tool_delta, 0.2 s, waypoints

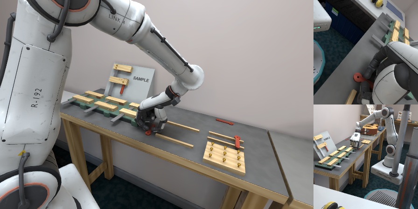R -7 390 559, 0 100 0, -93 0 36, 0, tips 24 50 155, 26 80 156, 10 63 93, -14 58 83, -31 58 75. Base. Camera 392, 3 42 91, 100 -6 0

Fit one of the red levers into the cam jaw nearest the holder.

R495492482501499510501t502512495i502489495m500501497r499502498l500501498 B500500500
